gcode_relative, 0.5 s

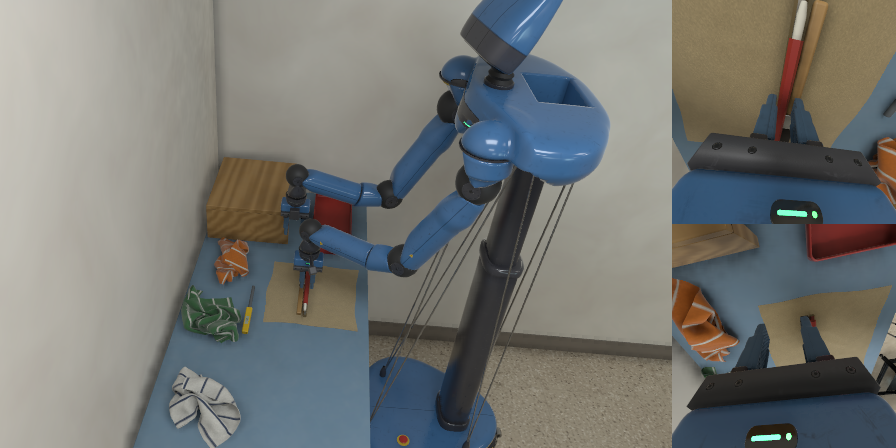R 553 -158 987, 0 0 -100, -100 0 0, 45. L 493 -9 883, 0 0 -100, 100 0 0, 23. Base. Camera 471 1508 2245, -3 -81 -59, -100 -3 9

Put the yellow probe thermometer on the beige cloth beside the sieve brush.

T2 G91 G1 X36.1 Y29.1 Z41.9 A-0.1 B-0.1 C0.0 S31.7
